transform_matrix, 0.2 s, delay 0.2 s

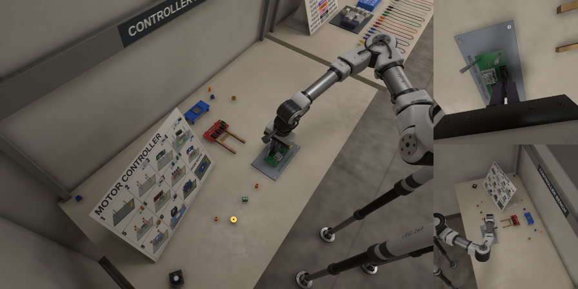R 611 46 42, 1 0 -100, 100 -1 1, 7. Base. Camera 460 652 900, 33 -45 -83, -78 -62 2
matrix: 0.009 1.000 0.011 0.611 1.000 -0.010 0.004 0.046 0.004 0.011 -1.000 0.042; gripper: 0.007
base: 0.000 0.000 0.000

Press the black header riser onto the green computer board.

matrix: 0.010 1.000 0.008 0.611 1.000 -0.010 0.007 0.046 0.007 0.008 -1.000 0.046; gripper: 0.000
